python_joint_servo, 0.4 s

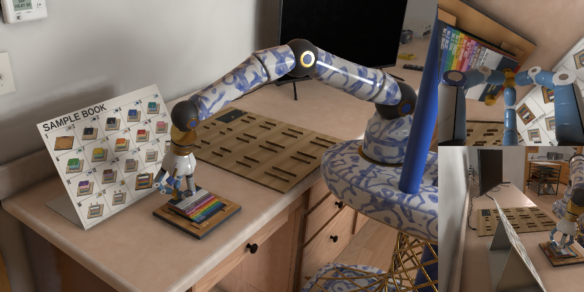R joints -51 59 14 59 -27 60 70, 443 513 827, 23 -2 -97, 97 1 23, 16, tips 0 -18 132, 13 7 132, -14 7 132. Torso joints 478. Base. Camera -312 1235 1492, 57 -69 -45, -77 -64 1
arm.servo_j([-0.894, 1.028, 0.239, 1.021, -0.478, 1.043, 1.227])
arm.gripper.move(0.016)
arm.move_thumb(0.000, -0.018, 0.132)
arm.move_index(0.013, 0.007, 0.132)
arm.move_middle(-0.014, 0.007, 0.132)
torso.move(0.478)
base.move(0.000, 0.000, 0.000)

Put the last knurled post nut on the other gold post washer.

arm.servo_j([-0.895, 1.031, 0.237, 1.029, -0.479, 1.031, 1.230])
arm.gripper.move(0.002)
arm.move_thumb(0.000, -0.013, 0.129)
arm.move_index(0.009, 0.003, 0.129)
arm.move_middle(-0.010, 0.002, 0.129)
